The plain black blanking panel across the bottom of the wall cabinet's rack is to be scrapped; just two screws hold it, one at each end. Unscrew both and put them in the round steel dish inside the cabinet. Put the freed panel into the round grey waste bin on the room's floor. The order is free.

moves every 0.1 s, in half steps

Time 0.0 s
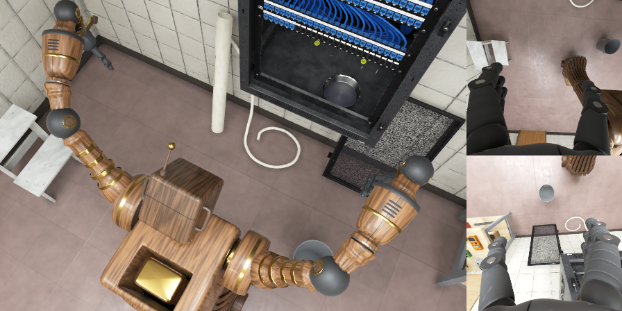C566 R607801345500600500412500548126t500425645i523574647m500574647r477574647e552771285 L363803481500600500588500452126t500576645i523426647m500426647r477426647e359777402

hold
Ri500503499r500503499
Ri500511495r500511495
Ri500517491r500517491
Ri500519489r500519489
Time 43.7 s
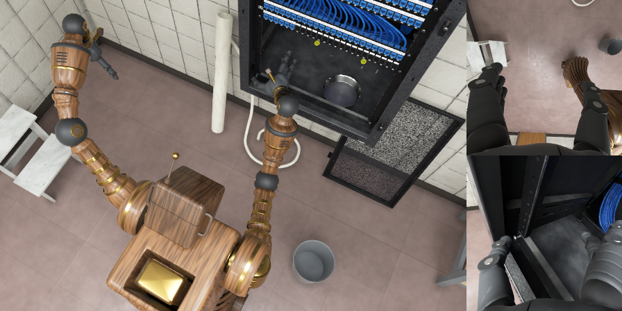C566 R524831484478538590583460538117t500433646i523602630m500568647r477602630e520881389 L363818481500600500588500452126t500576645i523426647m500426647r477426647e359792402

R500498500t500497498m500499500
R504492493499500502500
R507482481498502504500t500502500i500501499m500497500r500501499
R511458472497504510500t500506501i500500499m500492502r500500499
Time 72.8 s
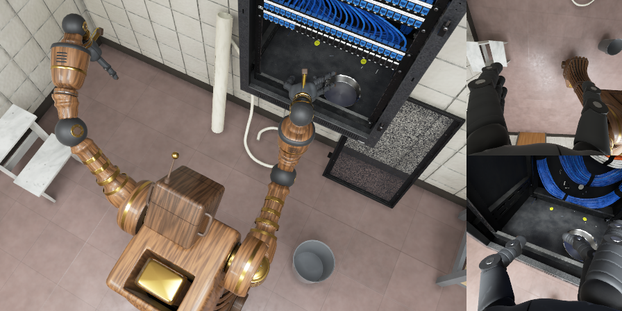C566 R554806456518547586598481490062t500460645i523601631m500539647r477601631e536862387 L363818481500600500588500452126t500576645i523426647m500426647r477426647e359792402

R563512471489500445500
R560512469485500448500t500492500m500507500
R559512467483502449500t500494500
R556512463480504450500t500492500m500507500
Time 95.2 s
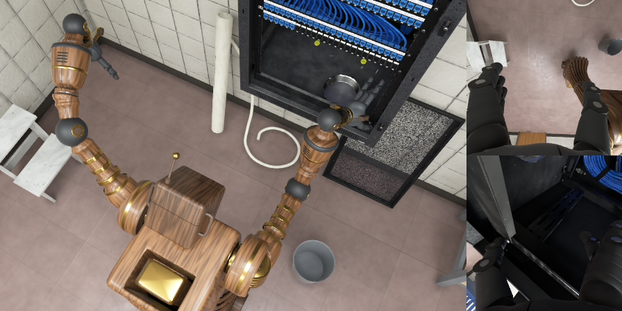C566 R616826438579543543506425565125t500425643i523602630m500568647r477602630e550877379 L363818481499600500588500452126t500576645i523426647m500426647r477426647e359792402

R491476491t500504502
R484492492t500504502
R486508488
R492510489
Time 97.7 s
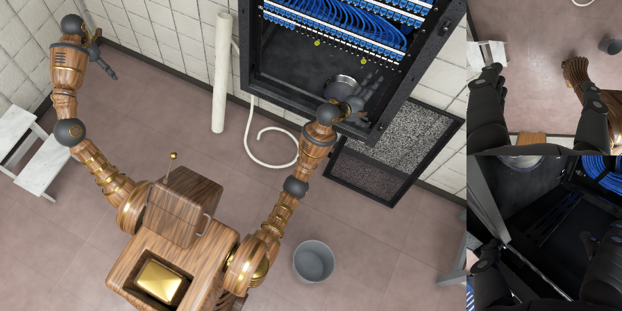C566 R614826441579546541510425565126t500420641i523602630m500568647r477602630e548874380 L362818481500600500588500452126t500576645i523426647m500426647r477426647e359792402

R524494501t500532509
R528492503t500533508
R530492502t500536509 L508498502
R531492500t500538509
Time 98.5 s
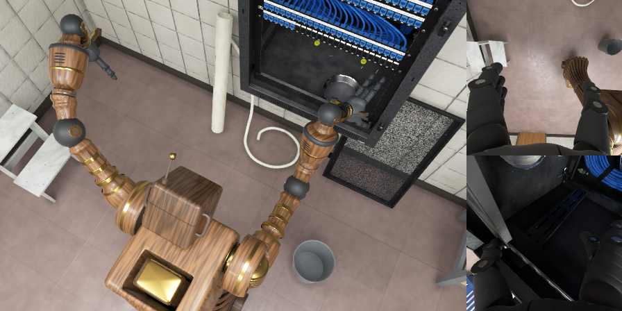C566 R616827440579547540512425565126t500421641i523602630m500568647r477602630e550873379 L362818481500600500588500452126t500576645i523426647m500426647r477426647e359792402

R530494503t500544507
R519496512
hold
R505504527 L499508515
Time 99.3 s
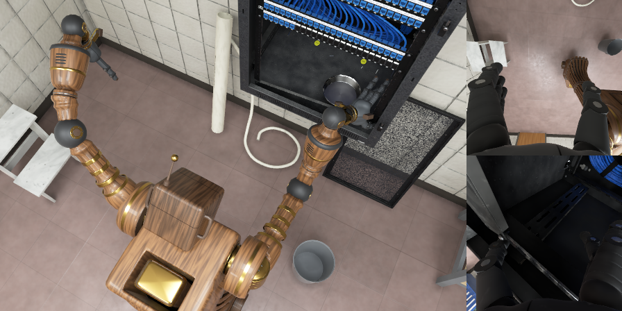C566 R619826437579545540508426567120t500430645i523602630m500568647r477602630e551874378 L363817480500600500588500452126t500576645i523426647m500426647r477426647e359792402

R494498508t500533504
R490496502 L500504509
R486496497t500530503
R481496497t500527502
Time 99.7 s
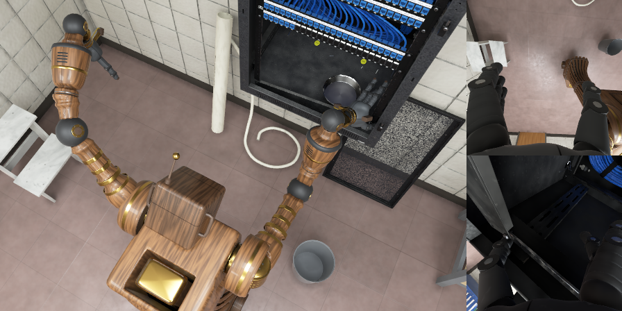C566 R618826436580544541507426567113t500437647i523602630m500568647r477602630e551876378 L363818481499600500588500452126t500576645i523426647m500426647r477426647e359792402

R477494502t500523502
R477492511t500516501 L496502503
R483490516t500509501
R488488525t500503500
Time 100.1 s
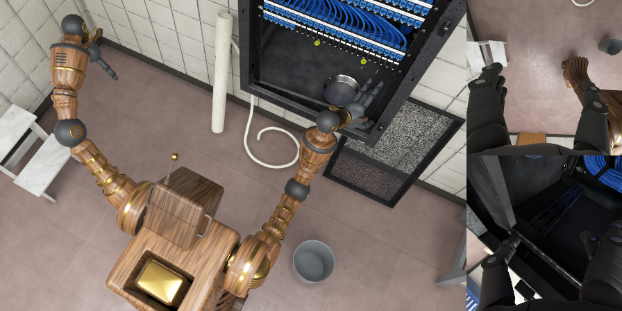C566 R614824435580543542505425566103t500448649i523602630m500568647r477602630e549876379 L363818480500600500588500452126t500576645i523426647m500426647r477426647e359792402

R489490532t500500499
R487502531t500499500
R493520523t500499500
R505526512t500498500
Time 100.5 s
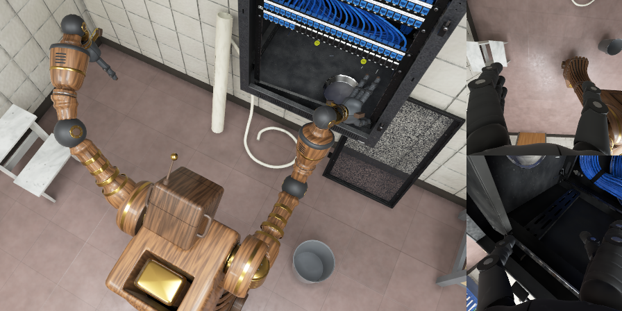C566 R611823439580543542505425566111t500440647i523602630m500568647r477602630e547875381 L362818480500600500588500452126t500576645i523426647m500426647r477426647e359792402

R521526503t500496500
R530520497t500493499
R537512494t500489498
R533502492t500487498
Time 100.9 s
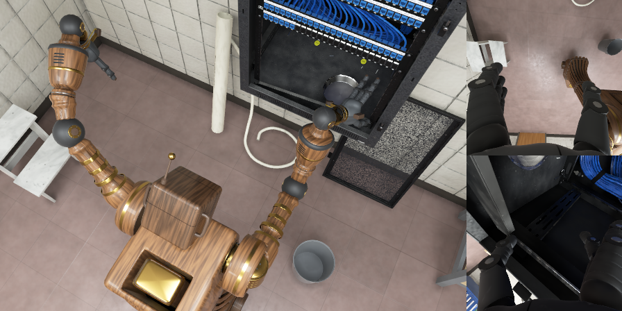C566 R612824438579544542506425566108t500442647i523602630m500568647r477602630e548875380 L361818481500600500588500452126t500576645i523426647m500426647r477426647e359792402

R521496493t500486497 L513496500
R509498504t500486497
R499504515t500487496
R494516517t500488496
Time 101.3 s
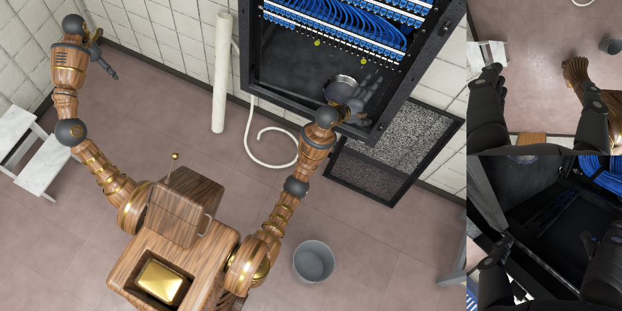C566 R613822438579543543506425565115t500435647i523602630m500568647r477602630e548873380 L363818481500600500588500452126t500576645i523426647m500426647r477426647e359792402

R496528513t500489497 L501500503
R508532506t500490497
R521530497
R535522488
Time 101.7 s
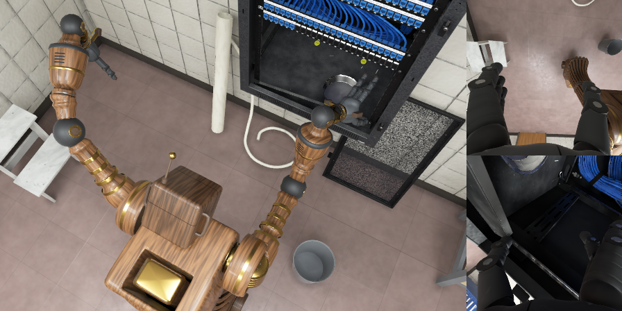C566 R611824439580543542506425566119t500432645i523602630m500568647r477602630e547876380 L361818481500600500588500452126t500576645i523426647m500426647r477426647e359792402

R538508485t500492497
R518486486
R491476491t500501500
R477478506t500505502
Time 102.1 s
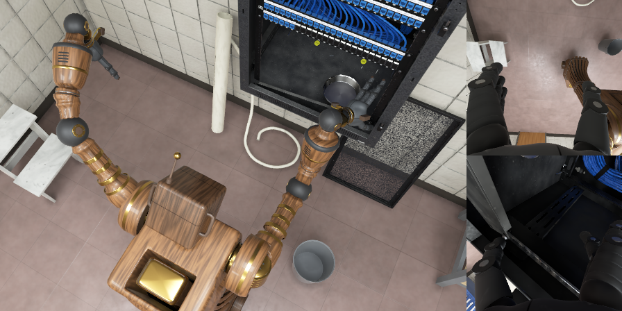C566 R615824437579543543506425565126t500424643i523602630m500568647r477602630e550875379 L364818481499600500588501452126t500576645i523426647m500426647r477426647e359792402

R478490518t500505502
R489508517t500505502
R498522508t500505502
R509524500
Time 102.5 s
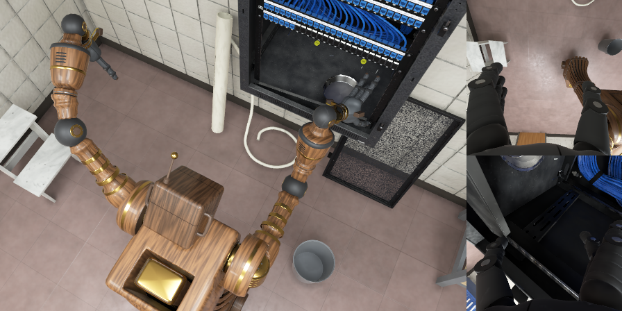C566 R611824440579543543505425565123t500428644i523602630m500568647r477602630e547875381 L362818481500600500588500452126t500576645i523426647m500426647r477426647e359792402

R518520495t500504502
R523506489t500505502
R525494486t500506502
R514482485t500508502
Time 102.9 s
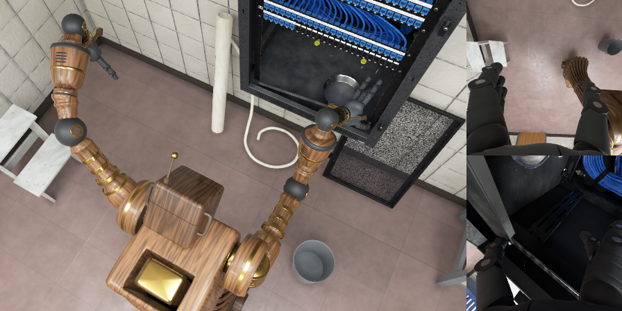C566 R614826438579544543506425565125t500426644i523602630m500568647r477602630e549877379 L363818481500600500588500452126t500576645i523426647m500426647r477426647e359792402

R499476488t500509503 L501498498
R487490491t500509503
R482506491t500507502
R490510493t500503501
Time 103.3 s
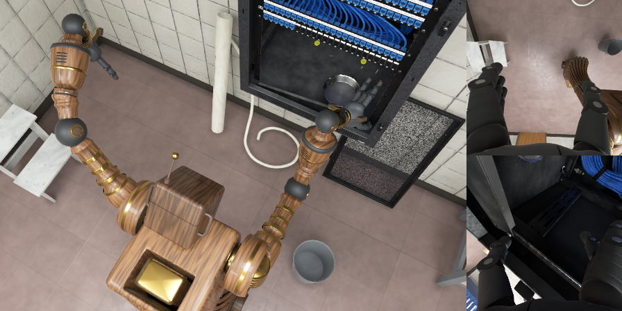C566 R613824436579543543505424565117t500434646i523602630m500568647r477602630e549877379 L363818481500600500588500452126t500576645i523426647m500426647r477426647e359792402

Rt500498499
Rt500496499
hold
hold
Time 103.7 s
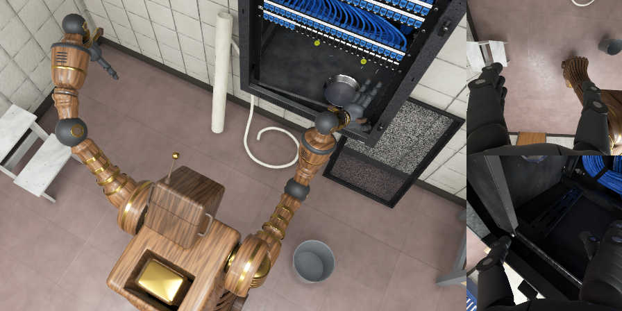C566 R613825435579543543505424565119t500432646i523602630m500568647r477602630e549878379 L363818481500600500588500452126t500576645i523426647m500426647r477426647e359792402

hold
R498490517 L500500500
R500484531
R497496525
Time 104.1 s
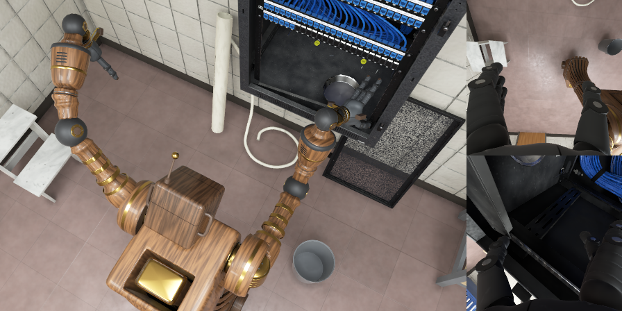C566 R613823438579543543506425566123t500427644i523602630m500568647r477602630e548875380 L363818481500600500588500452126t500576645i523426647m500426647r477426647e359792402

R495514515
R504522506t500505501
R516520499t500506502
R524508492t500506502
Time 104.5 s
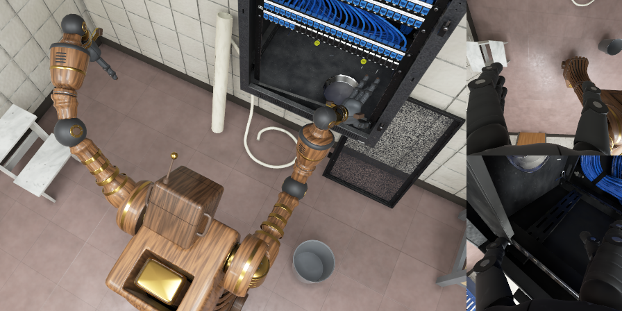C566 R612826439579544543506425566124t500427643i523602630m500568647r477602630e548877380 L362818481500600500588500452126t500576645i523426647m500426647r477426647e359792402

R525496486t500507502
R513482487t500509503
R497476492t500510503
R487482509t500510503
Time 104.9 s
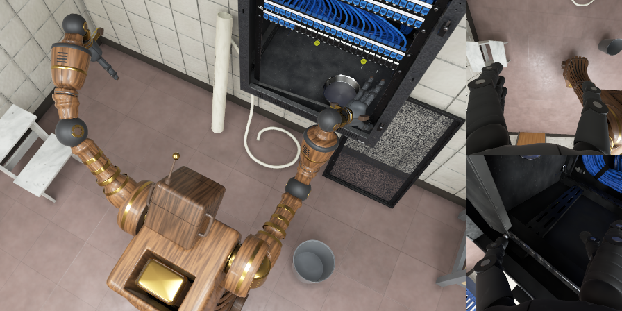C566 R615824436579543543506425566122t500429644i523602630m500568647r477602630e550875379 L363817481499600500588500452126t500576645i523426647m500426647r477426647e359792402

R482492522
R485508522t500507502
R493524514
R508528506
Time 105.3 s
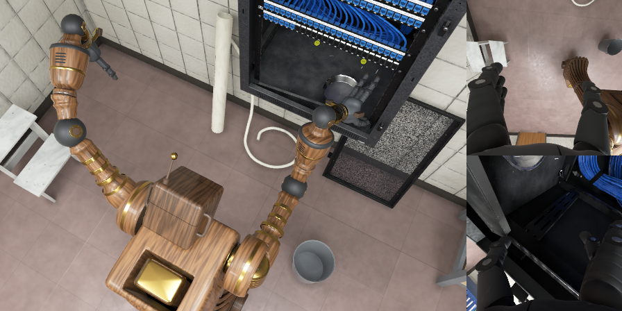C566 R611824439579543543505425566118t500433645i523602630m500568647r477602630e547875381 L362818481500600500588500452126t500576645i523426647m500426647r477426647e359792402

R521524497t500504501
R529512492t500502501
R534504490
R530494488t500498500
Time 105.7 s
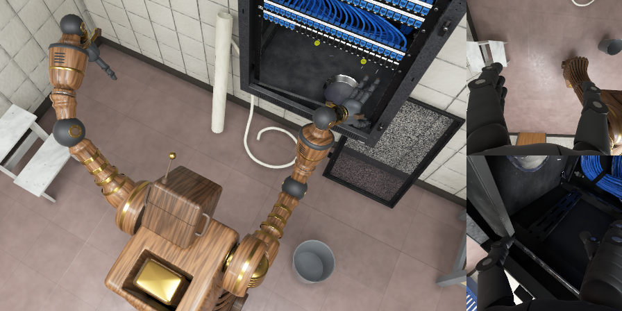C566 R611825439579544543507425565115t500435646i523602630m500568647r477602630e548876380 L361818481500600500588500452126t500576645i523426647m500426647r477426647e359792402

R522488486t500498500
R513492500t500497500
R498500517t500497500 L506496496
R488512521t500497500
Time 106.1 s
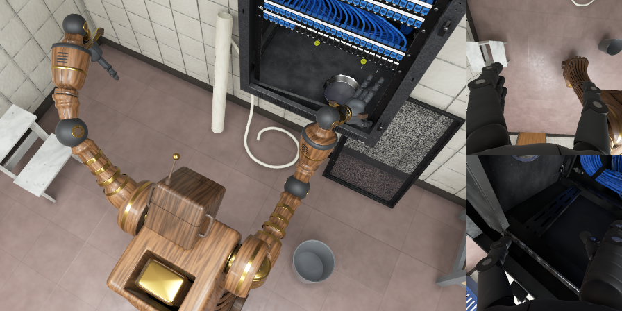C566 R613822438579544542507425566118t500432646i523602630m500568647r477602630e548873380 L364817480499600500588501452126t500576645i523426647m500426647r477426647e359792402

R489524517t500498500 L495504506
R505530509t500497499
R521524497
R529512487
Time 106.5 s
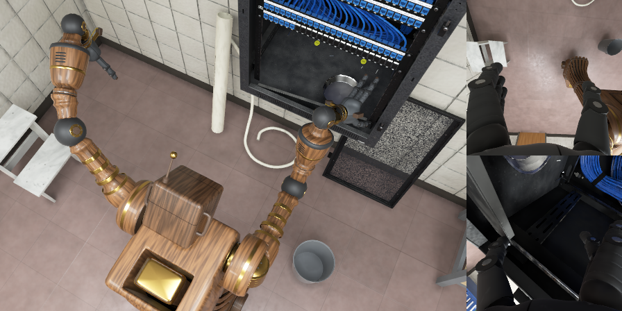C566 R612826440579544543506425566123t500428644i523602630m500568647r477602630e547877380 L362818481500600500588500452126t500576645i523426647m500426647r477426647e359792402

R529496483
R512480484t500505501
R493474492t500506502 L496500498
R483480507t500507502
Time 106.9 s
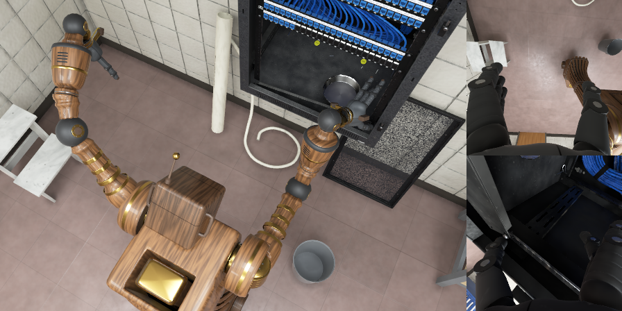C566 R615824437579543543506425565123t500427644i523602630m500568647r477602630e550875379 L363818481499600500588500452126t500576645i523426647m500426647r477426647e359792402

R481492520t500506502
R488510519t500506502
R496522512
R508526502
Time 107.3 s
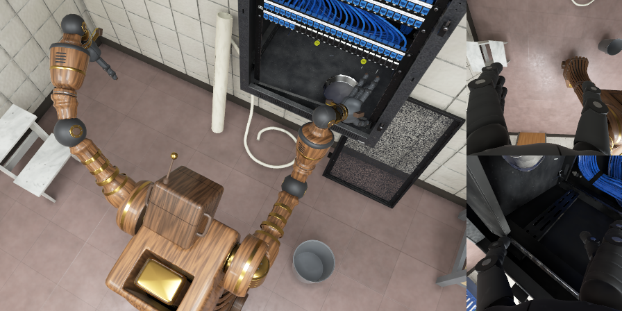C566 R611823439579543543505425566119t500431645i523602630m500568647r477602630e547875381 L362818481500600500588500452126t500576645i523426647m500426647r477426647e359792402

R520524496
R529514492
R533504487t500499500
R529492486
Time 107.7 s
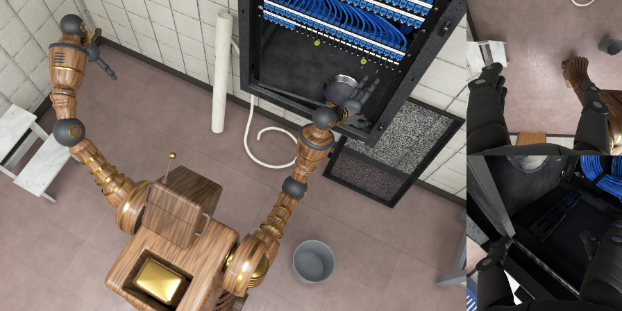C566 R611825439579544543507425565117t500433645i523602630m500568647r477602630e548876380 L361818481500600500588500452126t500576645i523426647m500426647r477426647e359792402

R520484486t500499500
R508490502t500501501 L511494496
R491496518
R483508521
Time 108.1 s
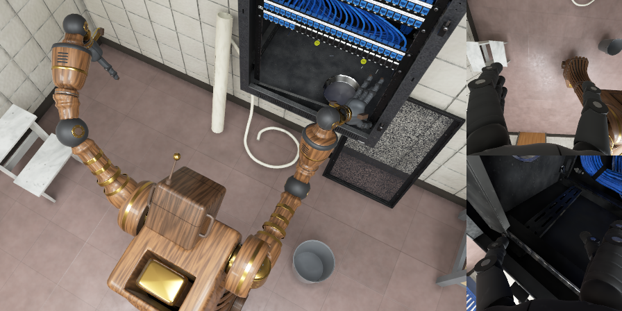C566 R614823437579544542507425565122t500429644i523602630m500568647r477602630e548874380 L364817480499600500588501452126t500576645i523426647m500426647r477426647e359792402

R488520516t500504502
R505524507t500505502 L503502504
R521520495t500504501
R527510486
